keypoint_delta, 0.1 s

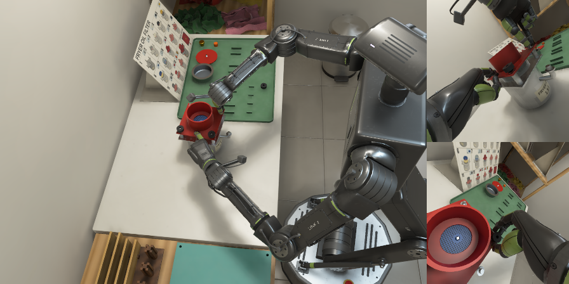R -85 1161 967, 1 100 0, -4 0 100, 24, tips 12 27 124, 24 66 125, 6 66 125, -10 40 63, -21 39 58. L -165 1213 809, -28 82 51, 40 58 -71, 0, tips 33 -78 95, 29 -110 121, 5 -40 64, -10 -38 58, -22 -37 55. Base. Camera 2087, -8 82 57, 100 9 0

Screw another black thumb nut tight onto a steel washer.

R501500501521500500478501497t501499500i500501500m500501500r500500500l500500500 L500503501501502496501503496t500500500i499507503m500500500r500500500l500500500 B500500500
